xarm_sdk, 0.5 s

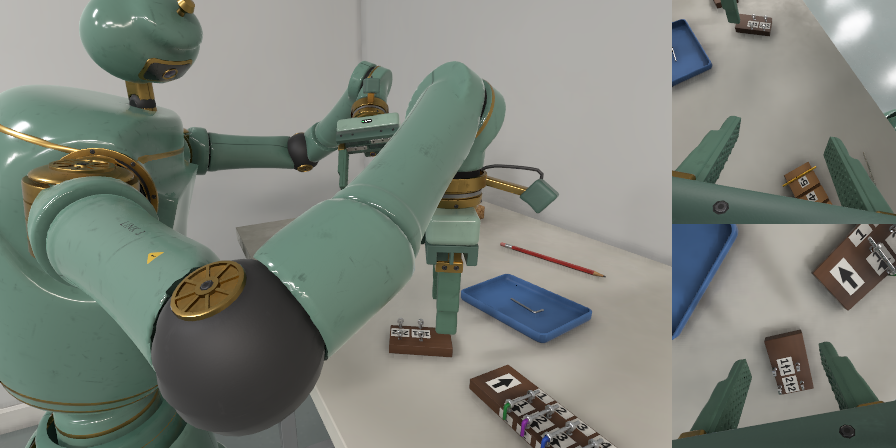R 509 -337 54, 0 0 -100, -37 -93 0, 62. L 506 -53 134, -22 -65 -73, -90 42 -10, 76. Camera 316 -710 295, 18 93 -33, 98 -21 -4
right.set_servo_cartesian([509.0, -337.3, 54.4, 179.7, 0.1, -21.9])
right.set_gripper_position(479)
left.set_servo_cartesian([505.9, -52.7, 134.3, -171.9, -42.4, -120.8])
left.set_gripper_position(587)

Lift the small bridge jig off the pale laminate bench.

right.set_servo_cartesian([506.9, -337.0, 22.9, 179.6, 0.3, -21.9])
right.set_gripper_position(418)
left.set_servo_cartesian([506.2, -52.7, 133.8, -171.9, -42.4, -120.7])
